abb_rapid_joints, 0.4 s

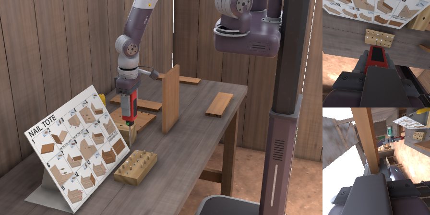R joints 30 17 48 77 -114 -107 124, 411 -167 1338, 1 100 -1, 0 -1 -100, 20. L joints 50 40 37 78 1 26 -51, 331 503 1020, 1 -1 -100, 0 -100 1, 46. Torso joints 923. Base. Camera -262 1746 1663, 32 -85 -42, -93 -36 0
T_ROB_R: MoveAbsJ [30.3,17.5,47.9,76.5,-114.4,-107.4,124.4], vmax, fine, tool0;
T_ROB_R: g_MoveTo 20.3;
T_ROB_L: MoveAbsJ [49.7,39.6,36.7,77.8,1.4,26.0,-51.1], vmax, fine, tool0;
T_ROB_L: g_MoveTo 46.1;
Set_torso [922.7];
Set_base [0.0,0.0,0.0];

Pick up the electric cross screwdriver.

T_ROB_R: MoveAbsJ [30.4,17.6,47.9,76.4,-114.3,-107.7,123.9], vmax, fine, tool0;
T_ROB_R: g_MoveTo 0.0;
T_ROB_L: MoveAbsJ [54.9,53.9,32.2,64.7,0.4,29.0,-55.7], vmax, fine, tool0;
T_ROB_L: g_MoveTo 36.1;
Set_base [0.0,-0.1,0.0];
